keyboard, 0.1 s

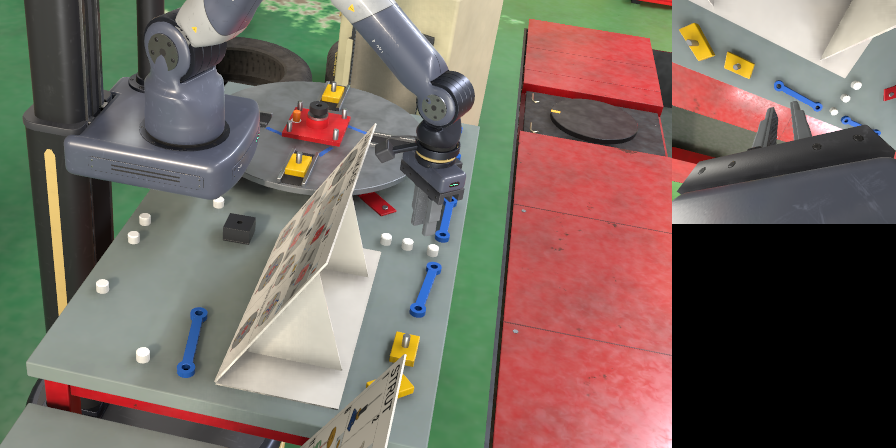R 222 832 1261, 0 100 1, -49 -1 87, 21. Base. Camera 1011, 5 56 83, 100 -9 0

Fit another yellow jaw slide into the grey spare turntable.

> f2
